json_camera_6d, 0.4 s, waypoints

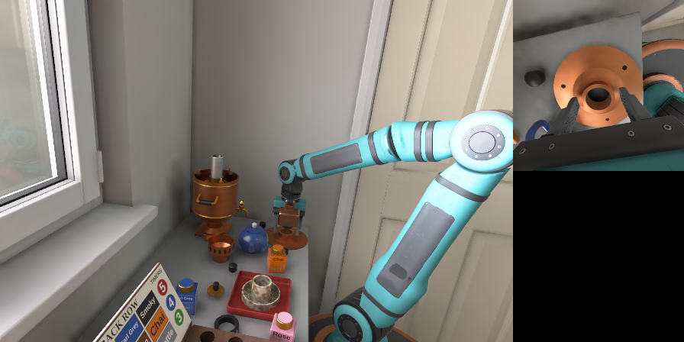R 109 215 1100, -8 95 30, 99 12 -11, 70. Camera 558, 8 -95 -30
{"arm": {"position": [0.109, 0.215, 1.100], "rotation": [0.137, -0.287, 0.948, 0.987, 0.116, -0.108], "gripper": 0.070}}

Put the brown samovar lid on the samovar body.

{"arm": {"position": [0.109, 0.219, 1.101], "rotation": [0.137, -0.287, 0.948, 0.987, 0.117, -0.108], "gripper": 0.030}}
